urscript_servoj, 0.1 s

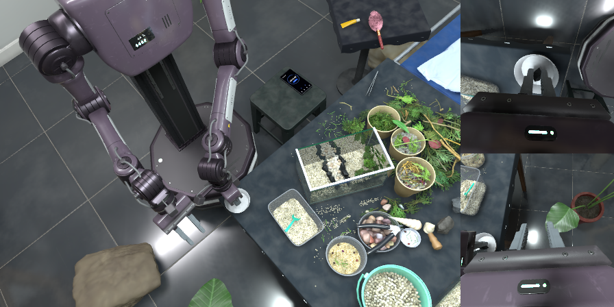R joints -17 3 7 112 -17 -52 3, 498 -247 147, 67 5 -74, 15 -99 7, 36. L joints 19 -6 -53 64 -2 -76 -37, 452 -81 26, 21 6 -98, -98 4 -20, 13. Torso joints 684. Camera 857 -195 1155, -43 16 -89, 62 77 -16
servoj([-0.3040, 0.0496, 0.1223, 1.9587, -0.2916, -0.9050, 0.0459]) # right
rq_move(172) # right
servoj([0.3403, -0.1049, -0.9245, 1.1147, -0.0324, -1.3211, -0.6534]) # left
rq_move(224) # left
set_torso([0.684])

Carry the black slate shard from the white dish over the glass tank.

servoj([-0.3036, 0.0499, 0.1217, 1.9577, -0.2907, -0.9048, 0.0455]) # right
servoj([0.3853, -0.0829, -0.9447, 1.1021, -0.2392, -1.3103, -0.4398]) # left
rq_move(255) # left
